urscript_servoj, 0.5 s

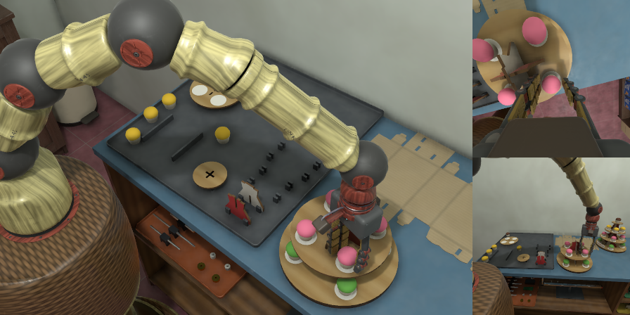R joints 56 35 21 77 0 47 -42, 408 -555 925, 0 0 -100, -23 -97 0, 51. Torso joints 251. Base. Camera -144 -846 1899, 45 50 -74, 68 -73 -7
servoj([0.9737, 0.6068, 0.3667, 1.3477, -0.0007, 0.8163, -0.7371])
rq_move(157)
set_torso([0.251])
set_base([0.000, 0.000, 0.0000])

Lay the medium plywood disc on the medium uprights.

servoj([0.9608, 0.5203, 0.3149, 1.3577, 0.0262, 0.9695, -0.7444])
set_base([0.000, 0.000, 0.0001])
